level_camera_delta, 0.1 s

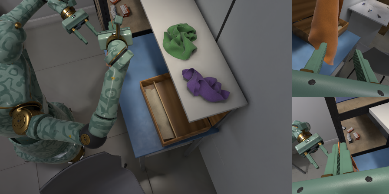R -123 702 589, -20 37 91, 98 1 21, 2. L -244 866 659, 68 31 -67, -70 0 -71, 51. Base. Camera 1144, 0 92 40, 100 0 0

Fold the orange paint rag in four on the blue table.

R500500500500500500499 B500500500
